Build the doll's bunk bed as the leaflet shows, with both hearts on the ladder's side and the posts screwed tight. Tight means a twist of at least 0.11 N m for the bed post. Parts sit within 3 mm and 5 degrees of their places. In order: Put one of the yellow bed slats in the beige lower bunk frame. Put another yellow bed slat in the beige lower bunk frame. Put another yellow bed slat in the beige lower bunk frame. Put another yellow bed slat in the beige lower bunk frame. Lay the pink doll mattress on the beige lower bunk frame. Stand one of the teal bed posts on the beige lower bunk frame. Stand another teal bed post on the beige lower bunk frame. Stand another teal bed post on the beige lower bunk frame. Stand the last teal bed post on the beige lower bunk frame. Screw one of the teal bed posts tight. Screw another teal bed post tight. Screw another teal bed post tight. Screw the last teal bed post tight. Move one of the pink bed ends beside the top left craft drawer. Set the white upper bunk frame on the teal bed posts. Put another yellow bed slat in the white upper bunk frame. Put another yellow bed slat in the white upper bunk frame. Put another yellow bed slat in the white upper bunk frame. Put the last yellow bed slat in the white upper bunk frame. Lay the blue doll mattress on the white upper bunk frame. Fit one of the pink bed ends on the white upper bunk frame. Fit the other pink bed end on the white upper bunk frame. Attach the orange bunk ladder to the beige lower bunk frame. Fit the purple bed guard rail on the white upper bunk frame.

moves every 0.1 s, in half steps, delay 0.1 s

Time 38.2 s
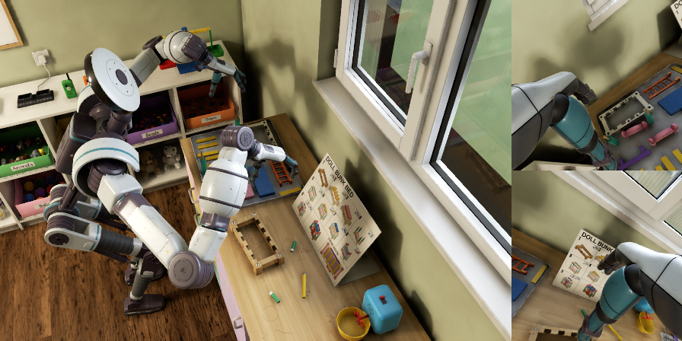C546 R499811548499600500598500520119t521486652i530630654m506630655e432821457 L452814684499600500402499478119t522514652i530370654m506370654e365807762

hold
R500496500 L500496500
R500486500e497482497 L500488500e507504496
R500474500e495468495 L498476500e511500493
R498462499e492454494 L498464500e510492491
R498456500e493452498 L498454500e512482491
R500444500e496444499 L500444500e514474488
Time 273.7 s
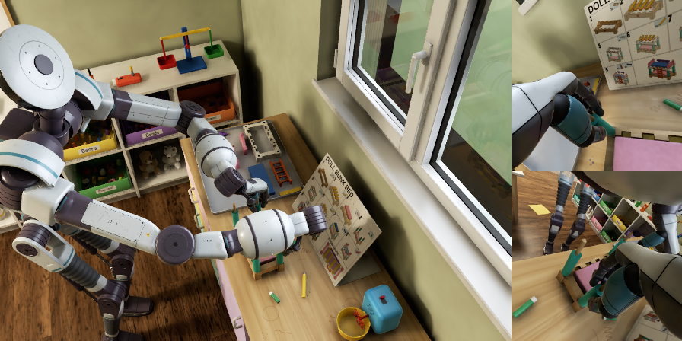C546 R502860499499600499420500560020t521536653i534577655m509578654e423793460 L483860556500600501437500422019t522463653i534424655m509422655e414812635

R500500500502504500500t502521494i498491497m499492496 L500500500500504500500t500491497i499505498m500505497
R500500500502520500500i499490497m500491497 L500500500500520500500t500489497m500505498e497484523
R500500500500540500500t501518495 L498498500500540500500t501486496i499506498m500507497
R498500500500566500500e462532429 L498498500500566498500t501484495i499508497m500508497
R498500499500584500500m499492497 L499500502500584498500t501482494i499509497m500509496
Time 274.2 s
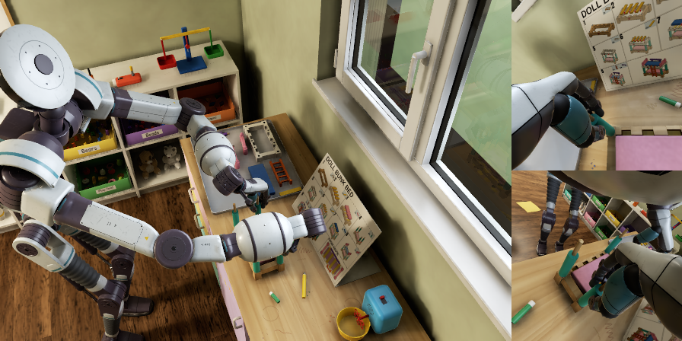C546 R503860499498600499429500570015t522539652i534574654m509575654e421795457 L483860556499600501428500431016t522461652i533425654m509423654e414809639

R497500497502594500500i498492497m499493497 L499498502498594499500t502480494i498509497m499510496e470448598
R498500499501596498500t502515496i498493498m499494498 L499498502498596500500t502479493i498509497
R498498499501598498500t502513496i499494498m500495498 L499498502498598500500t502480494
R498498499503596497500t502511497i499495498m500496498 L499498502496596499500t501481494e471448577
R498498499503594497500t502510497e428536425 L499498502496594499500t501483494
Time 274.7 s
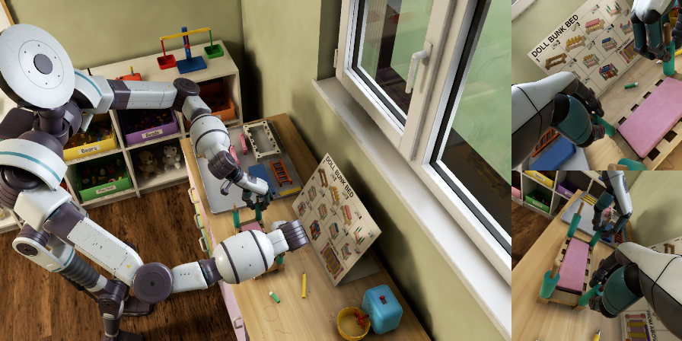C546 R502861500497600497498502600015t521539653i534574654m508575654e406806435 L483861556500600502400500501014t522460652i533426654m508424654e408798660

R498498500503590497500t502508498i499496499m500497499 L499500502496592501500t500484495i499508497m500508497
R498496500501584498500t502509498i499495499m500496499e440546473 L500500502496586501500t500485495
R498498500501578498500t502511497i499494498m500495498e440574508 L502502501496578501500i499508498
R500498500501574498500 L502502501498572500500t500486496i498507498e518446506
R500498500500570498500i499494498m500494498e465548517 L503500503498568500500
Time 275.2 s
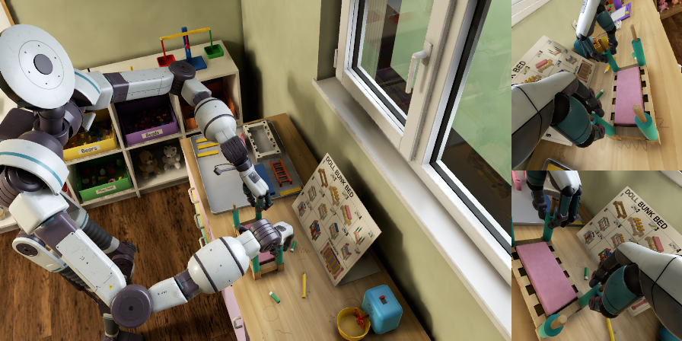C546 R502861499497600499567503575016t521539653i534574654m509575654e391818426 L483861556501600501428500569014t522460652i534426654m508424654e406785670

R500496502500566498500 L502500501499566502500
R499498502498564499500 L502502501499566502500t500486496i499506498m501507497
R500498502498566499500 L502500501499568502500t500487496e518522471
R500498502498570499500 L502500500498570500500m500506498e513550460
R500500502498578499500m500495499 L502502500500578502500
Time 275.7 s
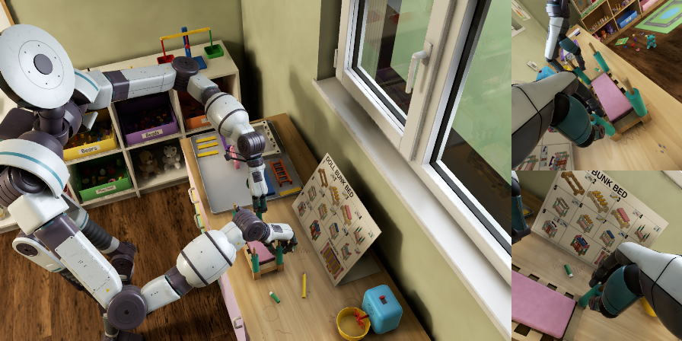C546 R502861500497600501597503526015t521539653i534574654m509575654e385828431 L483860557501600500477500597014t522460652i534426654m509424654e411780666

R500498502498586499500 L501502498500586502500
R500498502496594501500t503510498e523530585 L501502498500594502500
R500500502496596501500 L501502496500596502500
R501498504496584501500t502509498i499495499m500496498 L501502496502584501500t500488497
R501498504496564501500t502508498i499496499 L499502496502566501500
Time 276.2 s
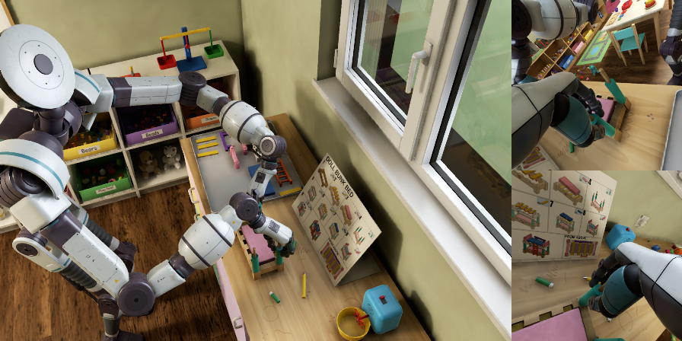C546 R502861500498600502589502454016t521538653i534574654m509575655e387836448 L484860557500600498549501587014t522460652i534426654m508424654e419788650

R501496504496538501500t502506498i499496499m500497498 L497500497502540501500
R499496502496518501500t502505499i499497499m500497499 Li499505498
Lt499488496
Rt502506499i499496499 Lm501505498
R500498502 Li499505499
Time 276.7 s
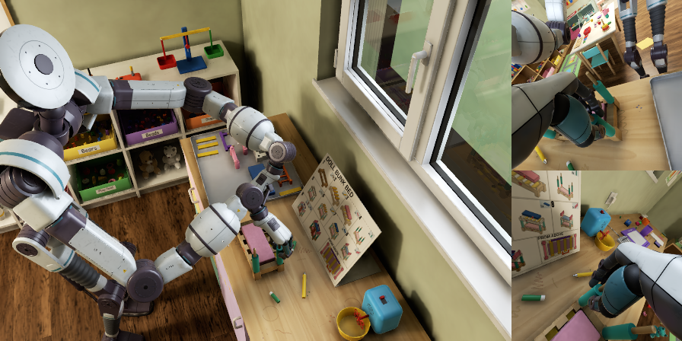C546 R502861500499600500570501428016t521539653i534575655m509576655e390837459 L484860557500600499573501568014t522460653i534426654m508424654e424787641

Rt501504499i499497499m500497499 Lt499492498i499503499m500503499
Rt500501500i500499500m500499500 Lt500498500i500501500m499501500
R500496500t500499500i500501500m500501500 Lt500501500i500499500m499500500
Rt500499500 L498500499m500499500
Rt500499500i500501500m500501500 Li500498500
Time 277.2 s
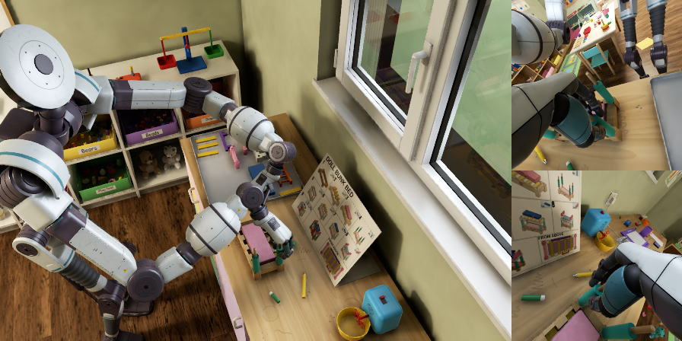C546 R502861500498600500570501428019t521538653i534576655m509578655e391837459 L484860557499600499573501568017t523463653i534426654m508424654e425787641

Rt500498500i500501500 Lt500500499m500498500
Rt500496500i500504500m500504500 Lt500502500i500496500m500496500
Rt500493500i499509499m500509499 Lt500507500i500492500m500492500
Lt499508500i500492500m501493500
Ri500505500m500504500 Lt499505500i500494500
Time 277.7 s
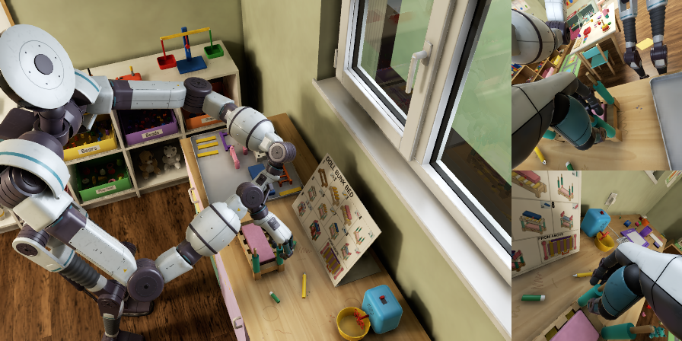C546 R502861500498600500570501428030t521532653i534583655m509584655e391837459 L483860557499600499573501568028t522467653i534419654m508418654e425787641

Lt499501501i500497501
Rm500499500
hold
L502500501
R500500500500494500500 L505500503500494500500
R500500500500476500500e490496467 L502500501500476500500
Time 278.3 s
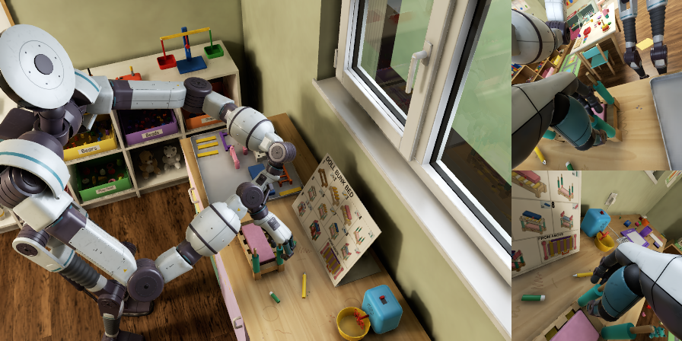C546 R502861500498600500570501428035t521530653i534586655m509586655e391837459 L484860557499600499573501568035t521470654i534415655m509415654e425787641

R500500498500452500500 L500500502500452500500
R500500498502424500500 L498500500500424500500e458500574
R498500499502406500500 L499500502500406498500
R498498499502402500500 L497498503498402499500
R498500499504404499500 L496500501496406499500e448490581
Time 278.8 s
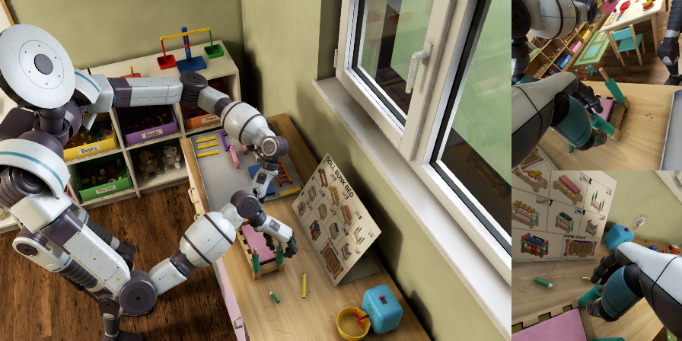C546 R502861500498600499595502468035t521530653i534586655m509586655e387834445 L484861557499600501535500594035t521470654i534415655m509415654e418787653

R500500498504414499500 L498498499496414499500
R501500498504422499500 L500500498498422499500
R502500500504428501500 L498498499498428499500
R500502500504430501500 L498498499498432499500e472506529
R501500498504432501500 L498500500498434499500
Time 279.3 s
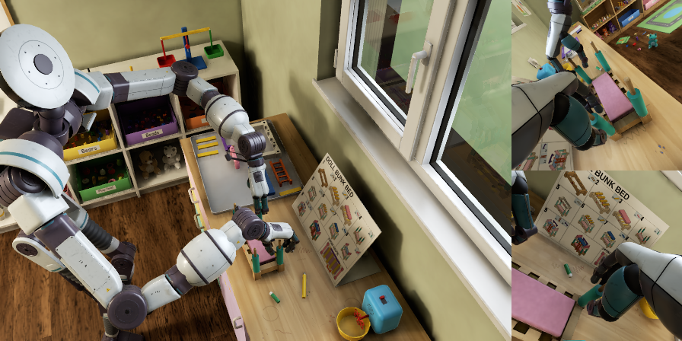C546 R502861500498600498592502539035t521530653i534586655m509586655e386826429 L484861557499600500464499593035t521470654i534415655m509415654e408784667

R500502498502434501500 L498502499500434498500
R502500500502432501500 L500498500500430498500
R502502501502426501500e543458506 L501498498500424498500
R502500500502420501500 L501500498500420498500
R504500499500412502500 L501500498501412498500
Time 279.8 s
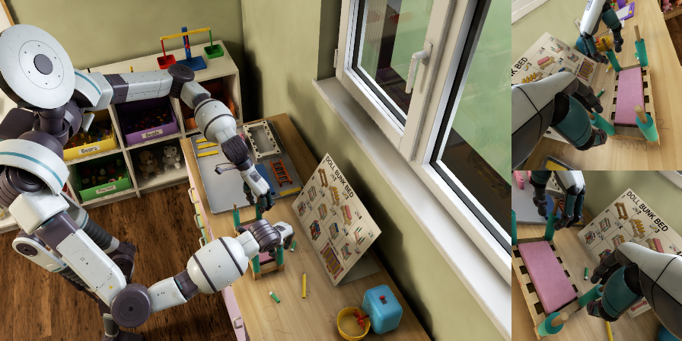C546 R502861499498600499554502584035t521530653i534586655m509586655e392817427 L483860557499600499418500557035t521470654i534415655m509415654e404791669

R502502501500404502500 L500500498502404500500e515556445
R503502503500398502500 L501500496502398500500
R502500501500396502500e589434585 L503500497504394499500e536554409
R501502504499394504500 L501502496504394499500
R502498501499396502500 L501498498504396499500e537550390
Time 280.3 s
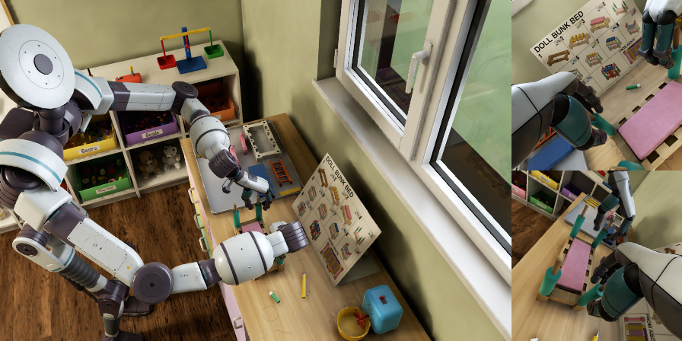C546 R502861499499600500476500597035t521530653i534586655m509586655e409806441 L483861557499600498402499479035t521470654i534415655m509415654e407804656

R501498504499410502500 L497500497504412501500
R500498502497432503500 L500500498504432501500
R500496502497462503500 L500500498504460501500
R499498502496484501500
hold
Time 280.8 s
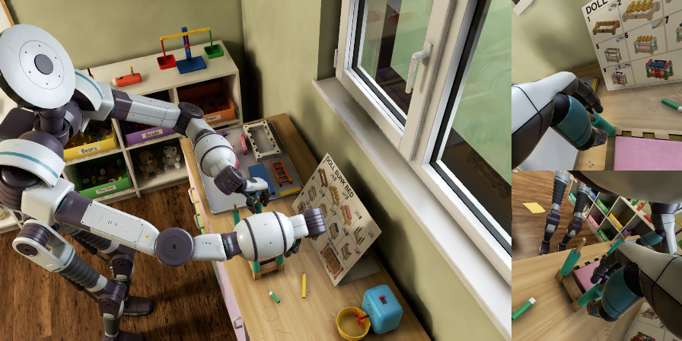C546 R502861499498600501421498562035t521530653i534586655m509586655e423794460 L484861556500600499436499423035t521470654i534415655m509415654e412814636

hold
hold
R500502500t500503500i500496500m500497500 L502498500t500495500i500504500m500502501
R500502498t500507500i500494500m500495500 Lt500493500i500506500m500506501
Rt500506500i500494500m500495500 L501498498i500506500m500505500
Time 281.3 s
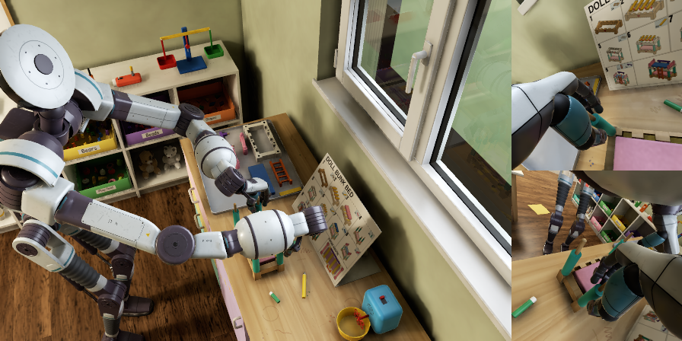C546 R502861499499600499420499560032t521531653i534584655m509584655e423793461 L484860556500600500437500422031t521468654i534417655m509416655e413814635

Rt500504500i500494500m500495500 Lt500494500i500506500m500506500
R500500500500500502500t500504500i500495500m500495500 Lt500496499i499503499m500503499
Rm500496500 Lt501487496i499507498m500507497
Rt500501499i499498499m500499499 Lt501485495i499507498m500507497
R500500500500502500500t501509497i499495498m499496498 L500498500500504502500t501484495i499508498m499508497
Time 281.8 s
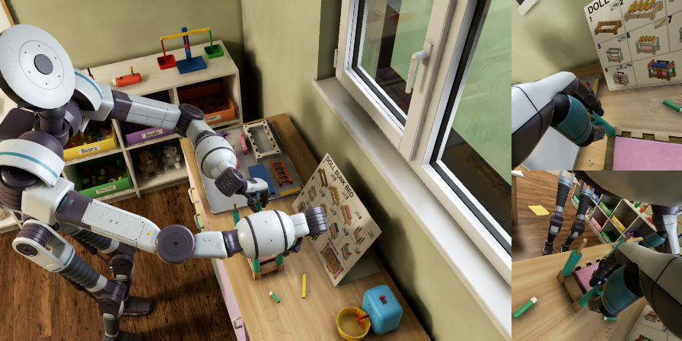C546 R502861499498600499420498561019t521537653i534576655m509577655e423793461 L484860556500600500437500422017t522460653i534424654m509423654e413814634

R500500500500518500500t502516495i499492497m499493497 L500498500500518500500t502482494i498509497m499509497
R500498500500538500500t502516495e478518454 L500498502500538500500e496476542
R498498499500564498500t501514496 L499498502500564500500
R498498499500584498500t502516496i498493498 L498498500500584500500t501483495e480454589
R497498497502596500500t502517495i498492497m500493497 L498500500498594499500
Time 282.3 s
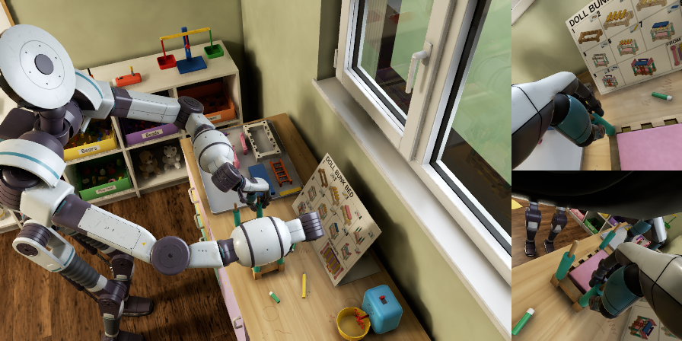C546 R502861499498600498443500582015t521539652i534574654m509576654e420796454 L484860556499600501416500445015t522459652i533424654m508424654e412811642

R498496499502598500500t503519494i498491497m500492497 L498498500498596499500t500485495m500507497
R498498499503596497500i498490497m500491497e420550408 L497500503498596500500i499508498e468448588
R498498500503596497500t502517495i498491498m500492497 L497500503498596500500t500486496m500507498
R498496499503594497500t502516496 L499500502496594501500i499507498
R496498501503592497500t502514496i498492498m499494498 L499502502496592501500t500487496m500506498e488446550
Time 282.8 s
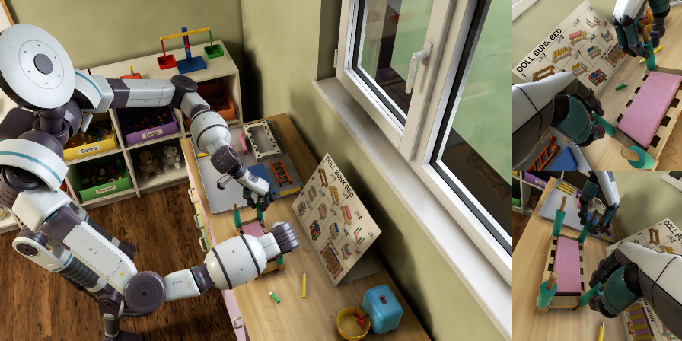C546 R502861499497600499521502598015t521540652i534574654m509576654e402809432 L484860556500600503403500524015t522459652i534424654m508423654e406798662

R499496502501586498500t502513497i499494498e437550470 L499502502496586501500t499488497
R500496502501578498500t502510497i499495498m500496498e442572506 L500502502496580501500t499489497i499506498
R500496500501574498500t502508498i499496499m500497499e449570521 L500502502497574503500m500505498e516448508
R500496500500570498500t502507498i499497499m500498499 L500502502497570503500t500489497i499505499
R500494500499568496500 L500500502498566500500t500490497
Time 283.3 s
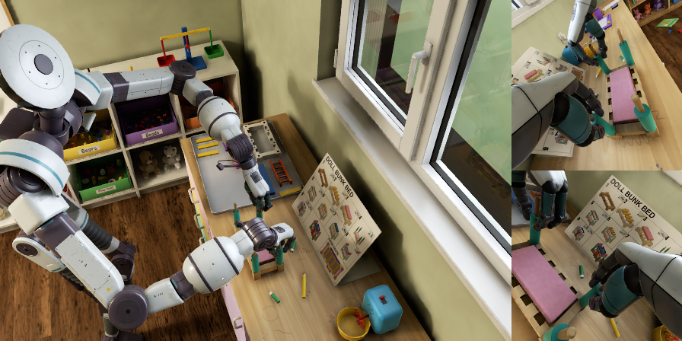C546 R502861499497600501579502562016t520539653i534574655m509576654e388822427 L484860557501600501441500581015t521460653i533425654m508423654e406786669

R500498500498568499500t502506499 L502502500498566500500
R500498500498570499500 L502502500499570502500
R500496502498574499500t501508498i499495498m500496498 L502502500499574502500t500491497i500505498m500505498
R500498502498580499500m500497499 L502502500500580502500t500491498
R500498502498588499500t501507498i499496499 L500502500500588502500
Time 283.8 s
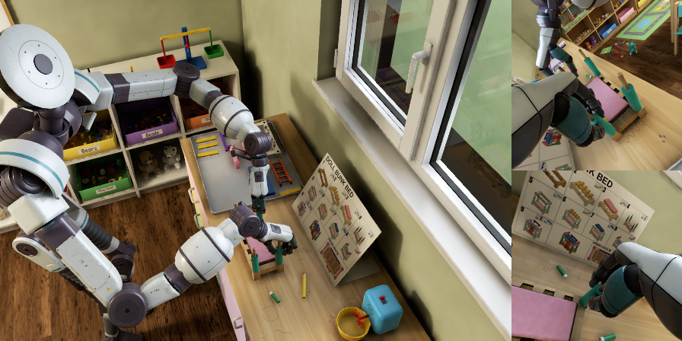C546 R501861499498600501600502506016t521539653i534574654m508576654e384831434 L484860557501600499497501600015t521460653i534425654m509423654e411784664

R502498501498594499500t502508498e522528589 L500502500502594501500t500489497m500505498
R502498501496596501500i499495499m500496499 L500502498502596501500t500488497i499505499m500506498
R502498501496582501500 L500502498502582501500
R500498502496564501500m500497499 L500502498502562501500t500489497
R500496502496538499500t501507499i499496499 L498502499502536501500
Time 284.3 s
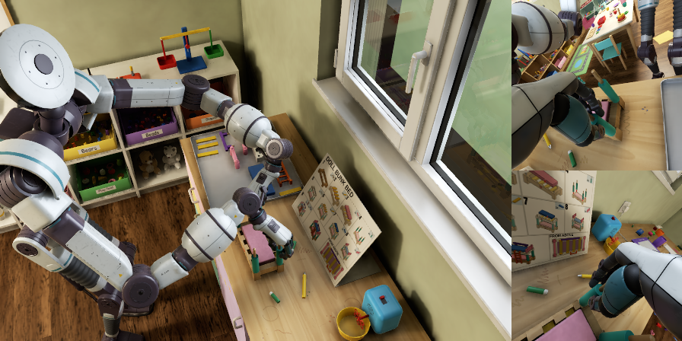C546 R502862499499600502577502437016t521539653i534574655m509576654e387838455 L485860557501600498566502576015t521460653i534425654m509423654e422787646

Rt501506499i499497499 L498502499t500491498i499503499m500504499
Rt501505499m500497499 L498502499502504501500t500492498
Rt501504499i499498499m500498499 Li499502499
Rt501502499m500499499 Lt500493498m500503498
Ri500499499 Lt500496499i500501500m500502499
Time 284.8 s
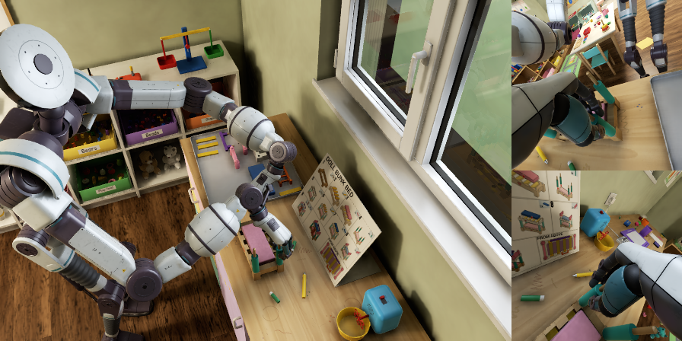C546 R502861500499600500570501428017t521538653i533575655m509577655e389838460 L484860557500600498574501568016t521460653i534425654m509423654e425787641

Rt500501500i500499500m500499500 L498502500t500499500i500501500m500501500
R498496500t500501500i500500501m500500501 Lt500501500i500499500m500499500
Rt500499500i500501500m500501500 L498500500m500499500
Lm500499500
R500500500t500498500i500501499m500501499 Lt500501500i500498500m500499500
Rt500496500i500504500m500504500 Lt500504500i500496500m500495500
Rt500493500i500510500m500508500 Lt501508500i500491500m500491500
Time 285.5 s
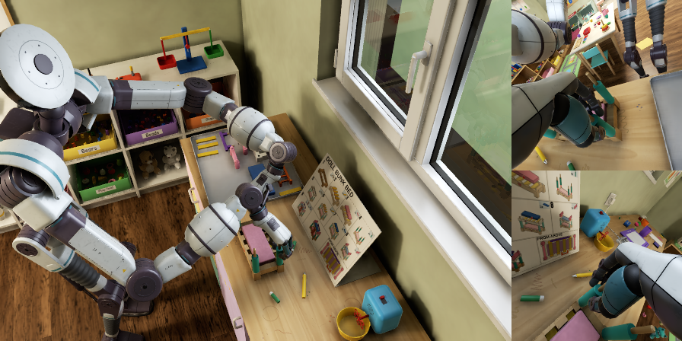C546 R502861500499600500570500428020t521537653i534577655m509579655e390838460 L484860557500600499574501568020t521463653i534424654m509422654e425787641

L500500500m500493500
Rt501496500i500505500m500504500 Lt501504500
hold
hold
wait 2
R500500500500492500500e501496487 L502500501500492500500e500494508
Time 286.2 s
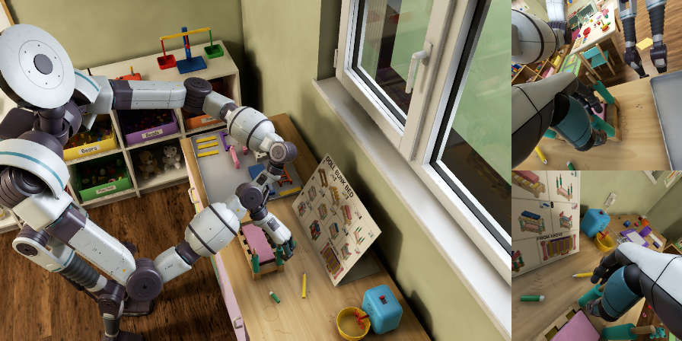C546 R502861500499600500570500428035t521530653i534586655m509586655e390838460 L484860557500600499574501568035t522470653i534415654m509414654e425787641

R500500500500474500500e494496466 L502500501500474500500e490496525
R500500498500450500500 L500500502500450500500
R498500499500422502500 L496500501500422500500
R498498499502406500500 L496500501500404500500e446500591
R500496498504402499500 L498498500498402499500
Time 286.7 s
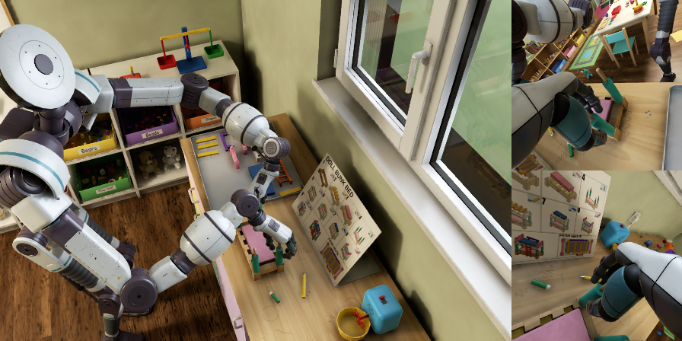C546 R502861500498600499592501461035t521530653i534586655m509586655e387837451 L484861557500600500541500591036t522470653i534415654m509414654e420787649

R499500496504406499500 L498498500498406499500
R501500496504416499500 L498500500498416499500
R501500498504424499500 L498498499496424499500e469480549
R502500500504430501500 L498500499496430499500e472492538
R502500500504432501500 L500498498498432499500
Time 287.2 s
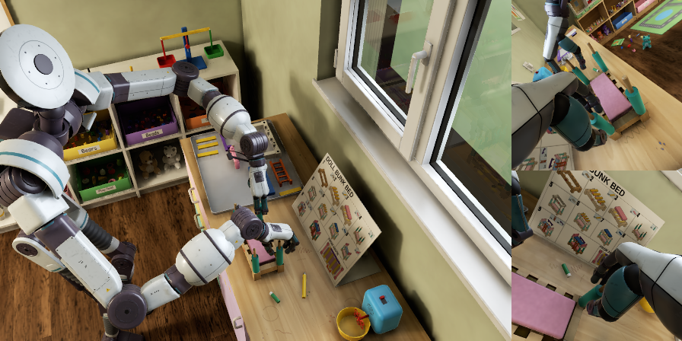C546 R502861499499600499594502533035t521530653i534586655m509586655e384829432 L484860557499600500469499595036t522470653i534415654m509414654e410784666

R501502498502434501500 L498502499500434498500
R501500498502434501500 L500498498500434498500
R501500498502430501500 L500498500500430498500
R501502498502426501500e544456502 L500500500500426498500
R502500500502420501500e555444507 L500500498500420498500
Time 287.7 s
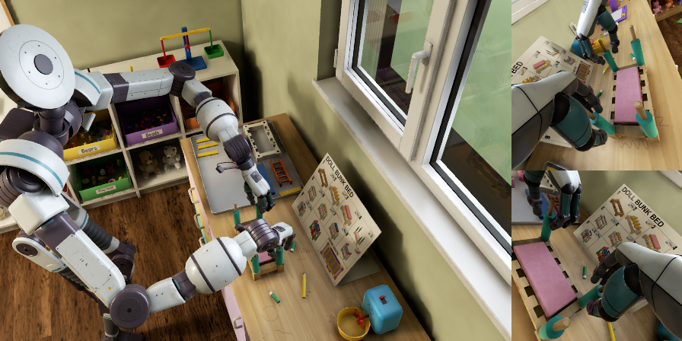C546 R502861499498600499560502580035t521530653i534586655m509586655e390821427 L484860557499600500422499562036t522470653i534415654m509414654e405787670

R503500497500414502500 L501500498501412498500
R504500499500404502500 L501500496502404500500
R503502503501398504500 L501500496502398500500e525560424
R505500503501394504500 L501500498502394500500
R503500503499394502500 L501500498504394499500e537554396
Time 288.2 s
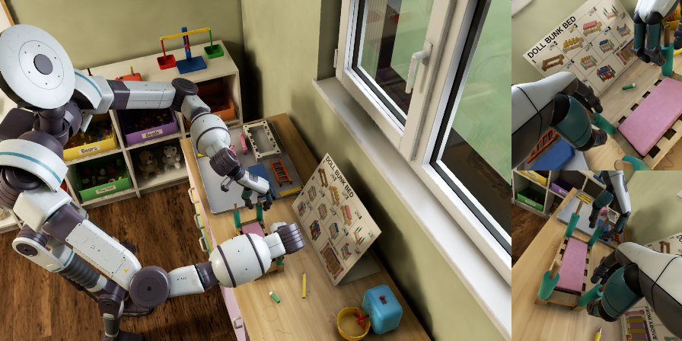C546 R502861499498600500485500599035t521530653i534586655m509586655e405809436 L484860557499600499401499488036t522470653i534415654m509414654e406800660

R500500502499396502500 L501502498504396501500
R500498502499412502500 L499500496506412501500e531540400
R500496502499432502500e549446575 L499500496504432501500
R500496500496460501500 L500498498504460501500
hold
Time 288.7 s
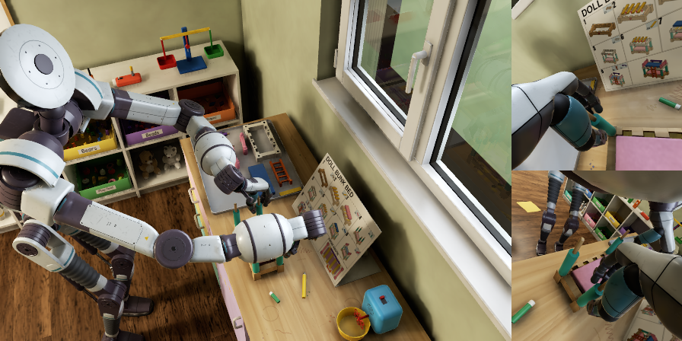C546 R502861499498600501422498563035t521530653i534586655m509586655e422794458 L484860556499600499435499424036t522470653i534415654m509414654e413812638

hold
hold
L500500500502500500500
R500502500t500504500i500496500m500496500 Lt500495500i500502500m500503500
R498502499t500506500i500494500m500495500 L501502498t500493500i500505500m500506500
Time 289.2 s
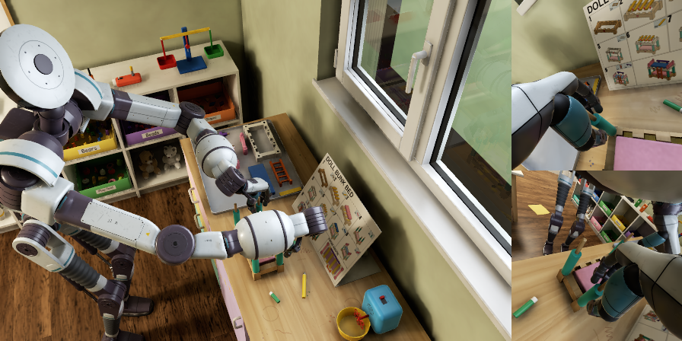C546 R502861499498600499421499561035t521530653i534586655m509586655e423792460 L484860556499600500437500422035t522470653i534415654m509414654e414813635

Ri500494500m500495500 L503502497i500508500m500509500
Rt500504500i500494500m500495500 L503500497500500498500t500495500i500504500m500505500
Rt500503500i500495500m500495500 Lt500496500i500504500m500505500
Rt500504500m500495500 L500500500t500499500i500500501m501500500
R500500500t500499500m500499500 Lt501490497i499505499m500505498
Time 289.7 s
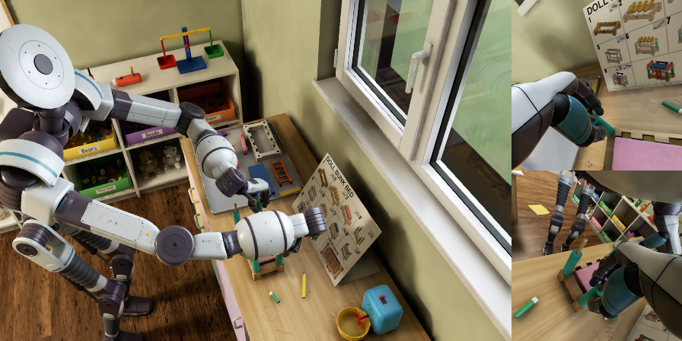C546 R502861499498600499421499561020t522536653i534577655m509578655e423793460 L484860556500600500437500422020t522462653i534422654m509422655e414813634

Rt500507498i499496498m500497498 Lt502479493i498509497m500510496
R500500500500506502500t501516495i499492497m500494497 L500500500500508500500t501483494i499508497m499509496
R500500500500522500500t501514496i499494498m500495497 L500500500500522500500t501485495m499509497
R500500500500544500500m500496498 L500498502500544500500t501486496
R498498499500566500500t502513496i499494498m500496498 L499498502500566500500t500485496e486466571
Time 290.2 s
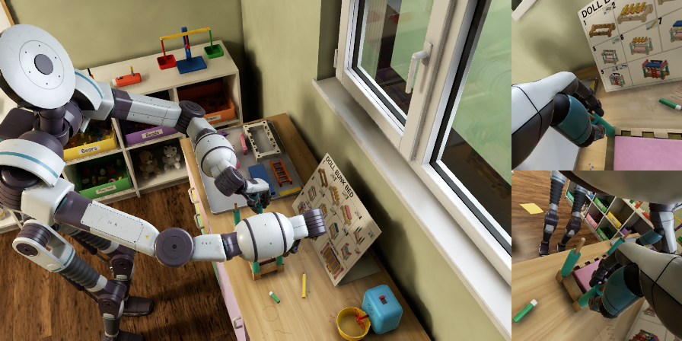C546 R502861499498600499427499568016t521539652i534575654m509575653e422793459 L484861556500600501430500429015t523460652i534425653m508424654e413812636

R498498499502580500500t502515496i498492498m500494498e445546410 L499498502500580498500t500483494i499507498m500509496
R498498499501586498500t503517495i498491497 L499500502498584499500t500481494m500510496
R498498499501586498500t503518495m500493497 L498500500498586500500i498508498
R498498499501586498500t503516495 L499500502498588500500t500482494i498507498e472452579
R498498500503586497500t503515496i499492498m499494498 L499500502498588500500t500483495
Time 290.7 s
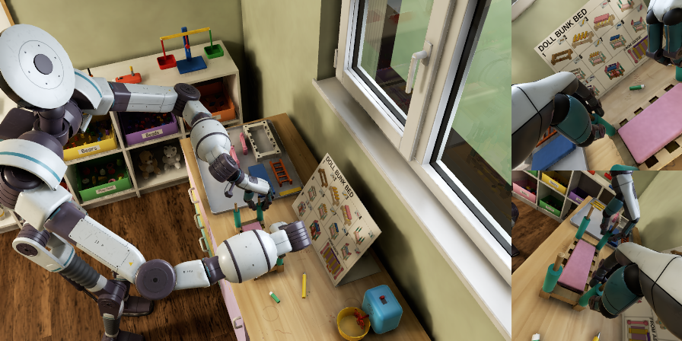C546 R502861498497600498486501599015t521539652i534575654m509575653e410804439 L484861556500600502401500489014t523459652i534425654m508424654e409803654

R498496500503586497500t502514496i499493498m499495498e431532428 L499500502496586501500t499484495m500509496
R498498500503586497500 L500500502496584501500t499485495i499506498
R498496500501582498500t502513496i498494498m500496498 L500500502496582501500t499486496m500508497
R498498500501578498500t502512497 L500502502496580501500e504448526
R499496502501572498500t503511497 L500502500496574501500i499505499e514444515
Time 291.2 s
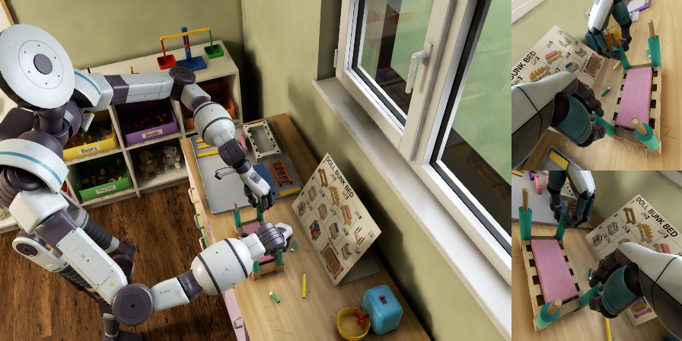C546 R501861498497600499555502583015t521539652i534575654m508575653e395812424 L484861556501600501418500558015t523460652i533425654m508424654e405791667

R499498502501568498500i499494498 L500502500496568501500
R499498502500566498500t503512497 L500502500498566500500t499486496
R500496502500564498500 L502502500499564502500t499487496
R501496504500564498500 L502502500499564502500t499488497i499504499m500507498
R500498502500568498500 L502502500499568502500t499489497e526506465
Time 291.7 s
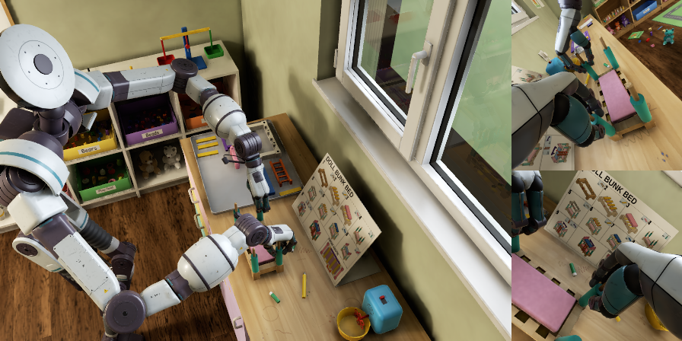C546 R501861498498600501592502539015t521539653i534575654m508575653e387818421 L484861557501600500463500593015t522460653i533425654m508424654e409782668

R500498502498574499500 L502502500500574502500i500503499
R501498504498568499500e509528545 L502502500500568502500t499490497m500506498
R501498504498556500500 L501504498500556502500t498491498i500502499m500505498
R500496502498534500500 L500504498500536502500
R500496502498516500500 L500502498
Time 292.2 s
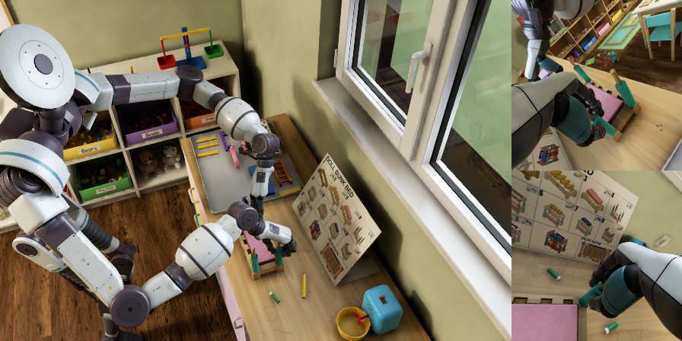C546 R501862499498600501599502486015t521539653i534575654m508576653e387825430 L485861557500600499516501599015t523460653i534425654m508424654e415785659

hold
Lt497491497
hold
R500498500498502499500t504517495i498491497m500492497 L500502498500504500500t497486496i499505499m500506498
R500498500498510499500t506529489i497485494m499487494 L500502498500510500500t498476491i498510497m500511495
R500498500500520500500t506532487i497484494m499485494 L500502498500518500500t500467487i497514495m499515493
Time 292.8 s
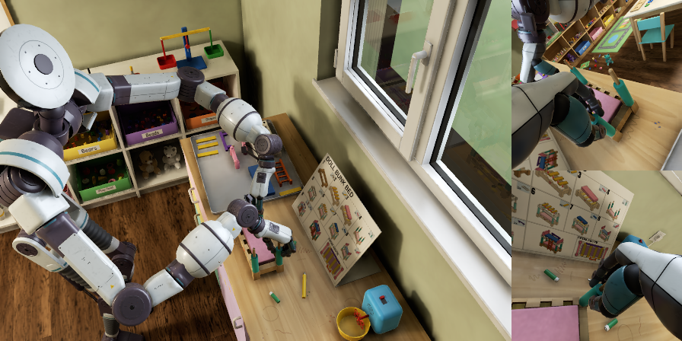C546 R501862499499600500598501483015t521540652i534575654m509576653e388826432 L485861557500600499520501598015t523461653i534425654m508425654e416785657

R500498502500530500500t506533486i497482493m499484493 L500502498500530500500
R502498501500536500500 L500502498500538500500t499468487i498515495m500516493e523498466
R500498502500540500500t507532487 L500502498500540500500
R500498502500538502500t507531488i497484494 L500502498502538501500t498470488i498514495m500514494
R500500500499532502500t508530489m500485494e516502531 L498502499502532501500t497471489i497513495
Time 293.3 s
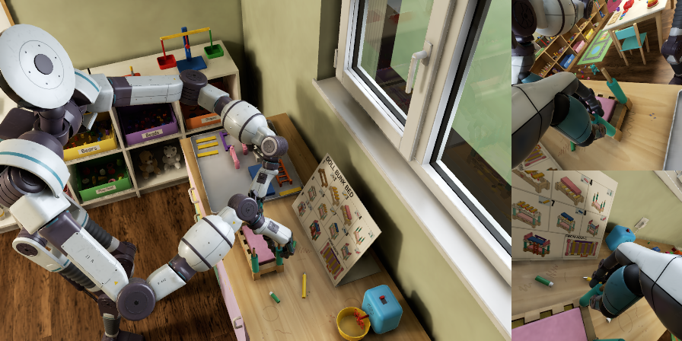C546 R501861499499600501591501459013t519541652i533573654m508576653e389829439 L485861556500600498543502590013t524459653i534425654m509426654e420785651

R500498500498524500500t508529489i498486495 L498502499502524501500t496473490i497512496m499513495
R500498500t509527490m500486494 L498502500500514500500t496474490i498512496m500511495
Rt509526491i498488496 Lt495475491
Rt509524492m499487495 Li499512496
Ri497489496m499488495 Lt494476491i498511496
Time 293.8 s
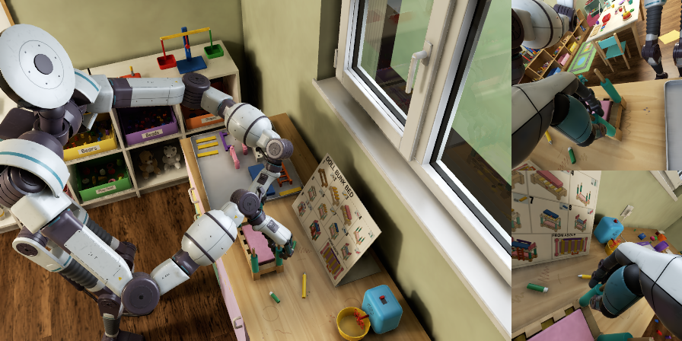C546 R501861499499600500583501445013t519540652i534573654m509576654e391830443 L485861556500600498558502581013t525459653i534425654m508426654e423785646

R500500502500502500500t509522493i498490496 Lm501510495
R500500502500508500500m500489495 L498502499502508501500
R500498502500518500500t510522493 L498502499502518500500
R500498500500532500500t510523492i497489496m500488495 L498504499502532500500
R500500502500542500500 L498504499500542500500
R500500502500542500500 L498504500500542502500t492475491e524492455
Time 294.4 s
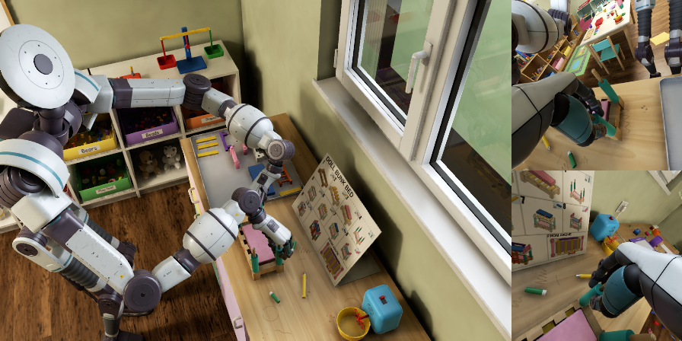C546 R501861499499600500577501436013t519540652i534573654m509576654e392830447 L485861556500600499566501575013t525459653i534425654m508426654e424785643

R502500500499536502500t511525492m499487495 L498502500502536501500
R500498500498524500500 L498502500502524501500t490474490i498513496m500511496
hold
Rt503523491m500485493
Rt498519493 L498504500502502500500t488476490i498512496m500511495
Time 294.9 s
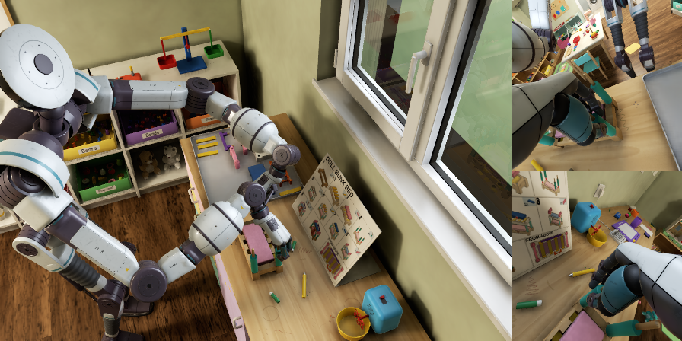C546 R501862499499600500559500419010t528543652i533571653m508577654e395831455 L485861556499600498582502557013t527459653i534425654m508426654e428784636

hold
Rt496518493i499492497 Lt487477491i498510496m500510495
R500498502t497512496i499495498m500490496 L498502500t494485495i499507497m500507497
Rt499503499i500499499m500498499 Lt498496499i500502500m500502500
R500496502t500499500i500501500m500501500 Lt500501500i500499500m501500500
Lm500499500
Ri500501500 Lt499500500i500499500m500499500
